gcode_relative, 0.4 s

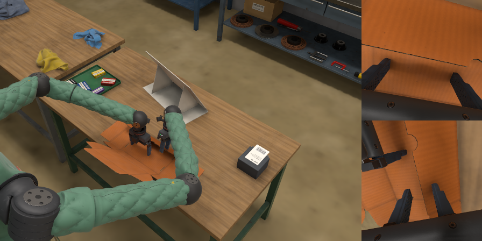R 817 -93 842, -33 1 -94, 94 1 -33, 37. L 770 36 795, -5 0 -100, -1 -100 0, 110. Base. Camera -77 -874 2251, 56 42 -71, 61 -79 1

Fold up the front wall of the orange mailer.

T1 G91 G1 X-10.2 Y0.3 Z-16.4 A0.0 B0.0 C0.0 S36.3
T2 G91 G1 X0.1 Y0.3 Z-0.1 A0.0 B0.0 C0.0 S110.0
